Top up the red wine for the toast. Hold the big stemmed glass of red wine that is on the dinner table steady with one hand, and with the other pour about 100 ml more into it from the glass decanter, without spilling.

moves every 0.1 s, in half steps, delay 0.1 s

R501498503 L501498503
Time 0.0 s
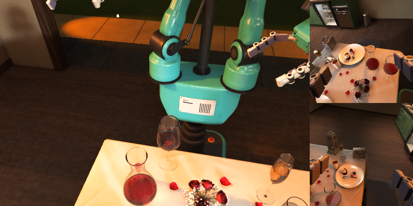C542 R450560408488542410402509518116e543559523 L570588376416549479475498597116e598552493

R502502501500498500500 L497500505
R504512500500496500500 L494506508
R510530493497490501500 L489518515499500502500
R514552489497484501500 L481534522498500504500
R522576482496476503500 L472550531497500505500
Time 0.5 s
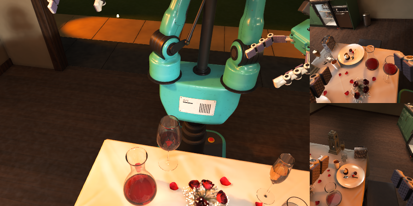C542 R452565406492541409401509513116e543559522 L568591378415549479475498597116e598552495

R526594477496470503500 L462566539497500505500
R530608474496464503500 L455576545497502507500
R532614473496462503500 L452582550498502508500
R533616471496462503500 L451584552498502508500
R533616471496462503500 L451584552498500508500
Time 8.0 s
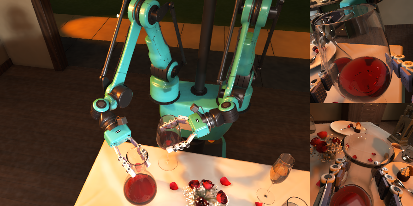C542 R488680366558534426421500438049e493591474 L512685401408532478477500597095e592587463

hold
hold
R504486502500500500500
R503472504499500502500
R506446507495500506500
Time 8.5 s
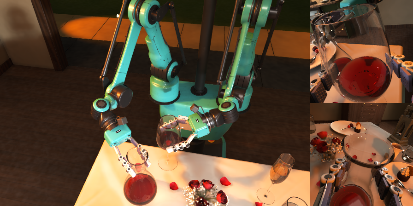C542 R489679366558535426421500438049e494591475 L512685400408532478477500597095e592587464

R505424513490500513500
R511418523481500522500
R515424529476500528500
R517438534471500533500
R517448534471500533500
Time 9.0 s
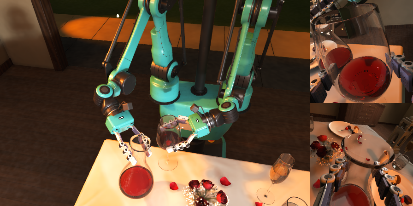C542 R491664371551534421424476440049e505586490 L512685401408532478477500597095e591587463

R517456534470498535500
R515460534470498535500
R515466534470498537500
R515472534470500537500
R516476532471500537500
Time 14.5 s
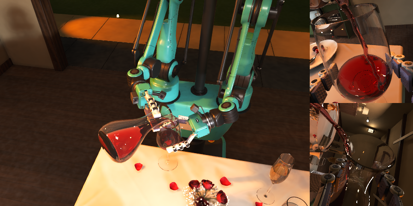C542 R503648390532496405506400506050e521585515 L512685401408532478477500597095e591587463

R501494503495500506500
hold
hold
hold
hold
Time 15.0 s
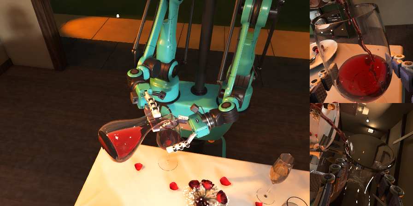C542 R502648390532496405506400506050e521585515 L512685401408532478477500597095e591587463

hold
hold
hold
hold
hold
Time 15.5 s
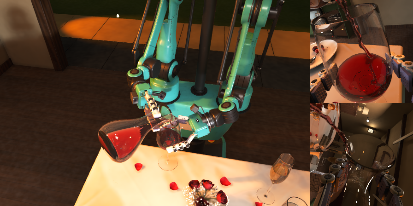C542 R502648390532496405506400506050e521585515 L512685401408532478477500597095e591587463

hold
hold
hold
hold
hold
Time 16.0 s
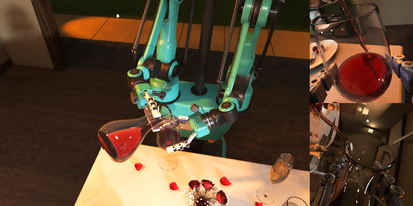C542 R502648390532496405506400506050e521585515 L512685401408532478477500597095e591587463

hold
hold
hold
hold
hold
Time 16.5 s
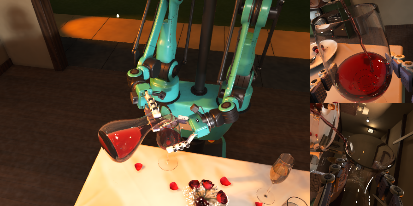C542 R502648390532496405507400507050e521585515 L512685401408532478477500597095e591587463

hold
hold
hold
hold
R503492504
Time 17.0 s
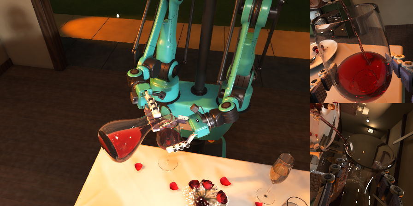C542 R502648390532496405507400507050e521585515 L512685401408532478477500597095e591587463

R503492504495500506500
hold
hold
R502492501495500506500
hold
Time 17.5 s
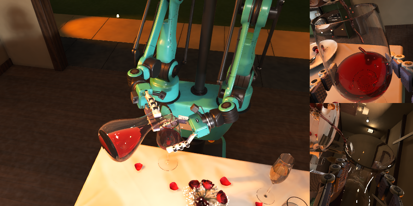C542 R503648390532496405508401507050e521585515 L512685401408532478477500597095e591587463

hold
hold
hold
hold
hold
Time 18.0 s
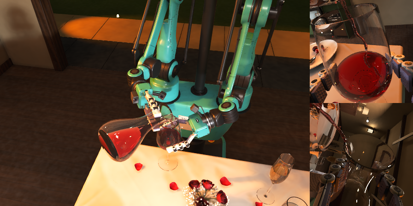C542 R503648390532496405508401507050e521585515 L512685401408532478477500597095e591587463

hold
hold
hold
hold
hold
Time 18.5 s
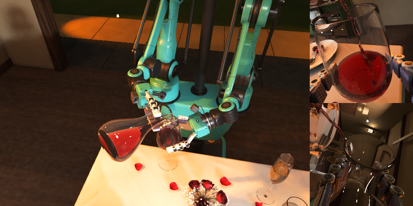C542 R503648390532496405508401507050e521585515 L512685401408532478477500597095e591587463

R501496503499500502500
R497498501503500495500
R495500497510500487500
R492504494516500481500
R490506493520502476500
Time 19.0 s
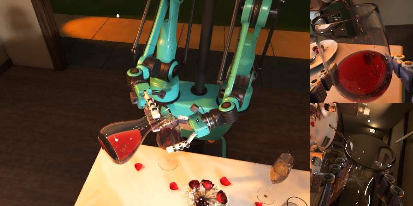C542 R502649389532500405499400500050e522586516 L512685401408532478477500597095e591587463

R488506492522502473500
R487506490523502471500
R486506487523500469500
R487508485523500469500
R488508483523500471500
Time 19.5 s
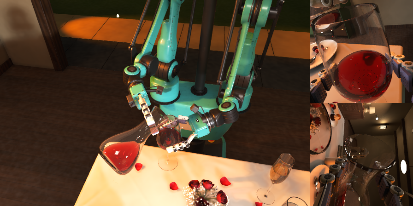C542 R499652386533512406474406479050e522586516 L512685401408532478477500597095e591587463

R489510481523500471500
R487508481523502469500
R488508479523502469500
R488508479523502469500
R488508479523500469500
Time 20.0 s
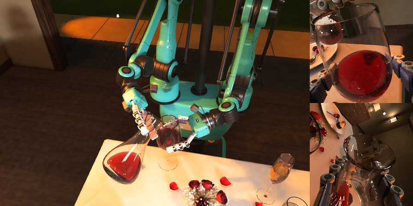C542 R496655382537522410451422461050e519585511 L512685401408532478477500597095e591587463

R488510479523500469500
R488510479524500467500
R488510479524502467500
R489512477526502468500
R489516477526502468500
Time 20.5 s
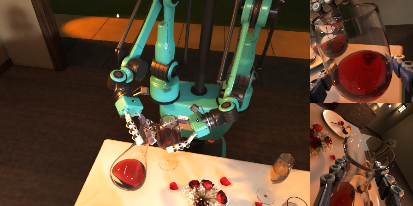C542 R494658377544529415433447447050e513584503 L512685401408532478477500597095e591587463

R486522474526502468500
R485526471528502469500
R483532470530502470500
R483538470530502470500
R485552471527502471500
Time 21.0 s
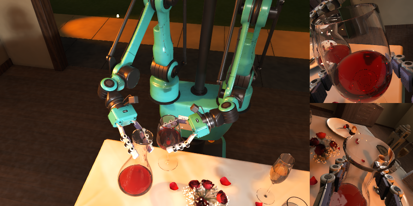C542 R490666370552536423423481439050e505585490 L512685401408532478477500597095e592587463

R488564474523502473500
R492562483517500482500
R495550491511500490500
R498534499 L501496503
R499522502
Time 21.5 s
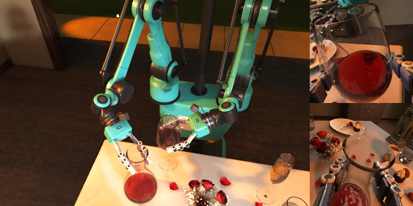C542 R488678366556537426421496438050e496590477 L512685401408532478477500597095e592587464

R501510503503500499500
R501502503
hold
hold
hold
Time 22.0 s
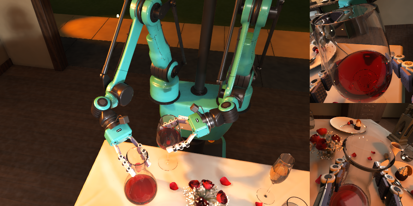C542 R488679366556538426421496438050e495590476 L512685401408532478477500597095e591587463

R502500501504500497540 L501498503500500500521
hold
hold
L502496501
R502496501500500500500 L502496501
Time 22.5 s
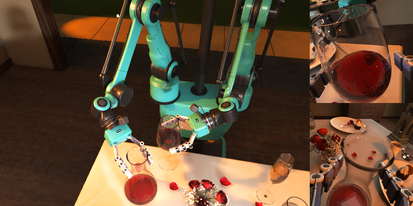C542 R488680366557538427421498438090e495590475 L512685401408532478477500597116e591587463

hold
R499494506500500500526 L507494503
R493490514 L517492506
R479480530 L537484511
R464470549 L561474515
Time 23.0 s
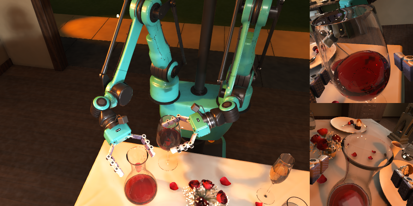C542 R487679368557538427421498438116e495590477 L514684401408532478477500597116e593587465

R451454567502500501500 L584460519500500496500
R442438581505500503500 L599444524502500492500
R441426583507500503500 L601434525502500486500
R447420575509502504500 L593428524504500482500
R458428557509502504500 L573434519504500482500
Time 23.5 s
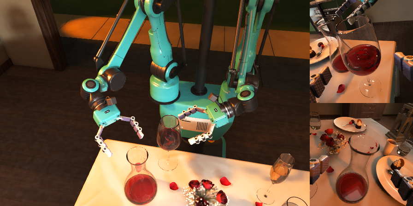C542 R476667383556541428421499438116e501586490 L533674405410539479477500597116e602585494

R471444539509502504500 L551448513502500486500
R484464524 L532466508502498492500
R492480512
L507490503
L503494504500500500500
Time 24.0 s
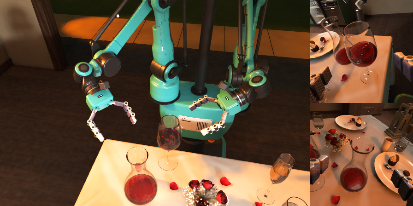C542 R471660388554545429421500439116e506585496 L539667407413545479477500597116e603588510

hold
hold
hold
L502498501
hold
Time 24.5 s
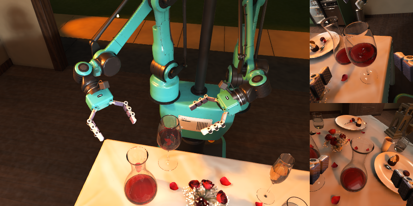C542 R471660388554545429421500439116e506585496 L539667407413545479477500597116e603588511

hold
hold
hold
hold
hold
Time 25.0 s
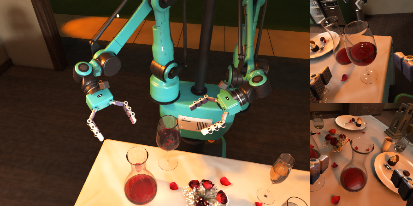C542 R471660388554545429421500439116e506585496 L540667407413545479477500597116e603588510

hold
hold
hold
hold
hold
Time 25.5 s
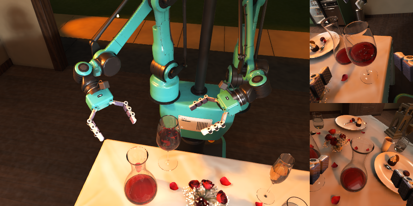C542 R471660388554545429421500439116e506585496 L540667407413545479477500597116e603588510

hold
hold
hold
hold
hold
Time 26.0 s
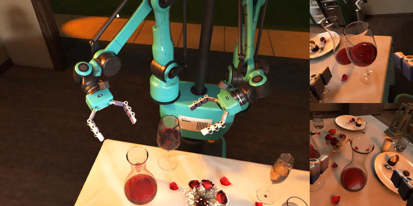C542 R471660388554545429421500439116e506585496 L540667407413545479477500597116e603588510

hold
hold
hold
hold
hold
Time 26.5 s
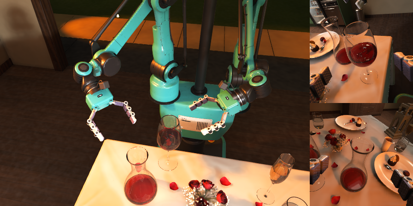C542 R471660388554545429421500439116e506585496 L540667407413545479477500597116e603588510

hold
hold
hold
hold
hold
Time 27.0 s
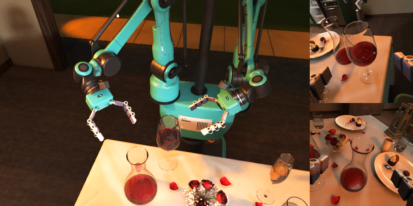C542 R471660388554545429421500439116e506585496 L540667407413545479477500597116e603588510

hold
hold
hold
hold
hold
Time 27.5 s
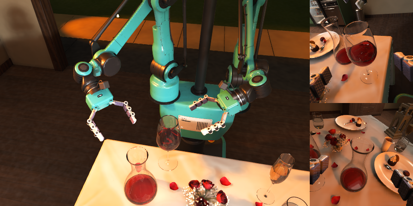C542 R471660388554545429421500439116e506585496 L540667407413545479477500597116e603588510

hold
hold
hold
hold
hold
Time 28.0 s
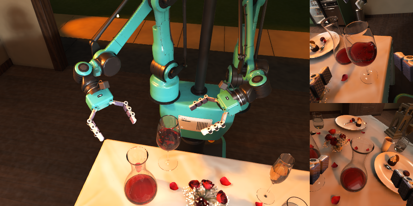C542 R471660388554545429421500439116e506585496 L540667407413545479477500597116e603588510

hold
hold
hold
hold
hold
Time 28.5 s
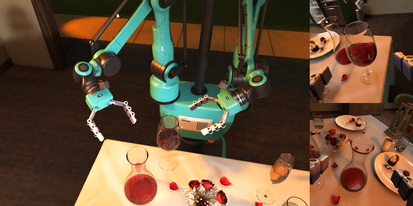C542 R471660388554545429421500439116e506585496 L540667407413545479477500597116e603588510

hold
hold
hold
hold
hold
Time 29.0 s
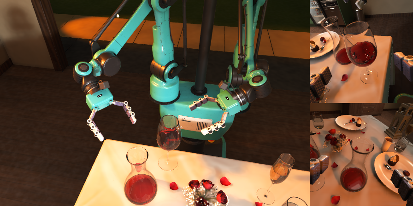C542 R471660388554545429421500439116e506585496 L540667407413545479477500597116e603588510

hold
hold
hold
hold
hold
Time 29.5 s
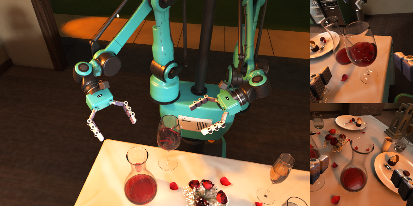C542 R471660388554545429421500439116e506585496 L540667407413545479477500597116e603588510

hold
hold
hold
hold
hold
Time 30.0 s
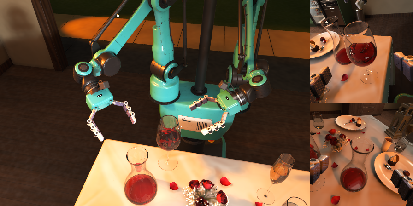C542 R471660388554545429421500439116e506585496 L540667407413545479477500597116e603588510

hold
hold
hold
hold
hold
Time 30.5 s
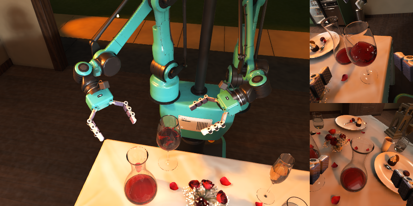C542 R471660388554545429421500439116e506585496 L540667407413545479477500597116e603588510

hold
hold
hold
hold
hold
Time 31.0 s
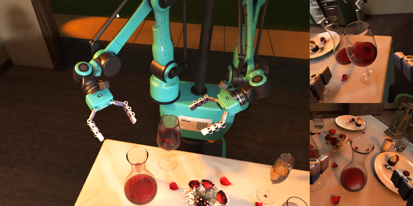C542 R471660388554545429421500439116e506585496 L540667407413545479477500597116e603588510

hold
hold
hold
hold
hold
